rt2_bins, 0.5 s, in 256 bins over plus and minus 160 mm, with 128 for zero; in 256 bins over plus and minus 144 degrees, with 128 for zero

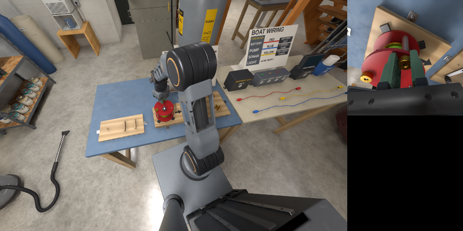R 481 27 953, 0 0 -100, 47 -88 0, 19. Base. Head -22 58. Camera 3 140 1536, 49 -20 -85, -37 -93 0

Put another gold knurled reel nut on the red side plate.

0 128 128 128 128 128 121 175 128 128 128 128 128
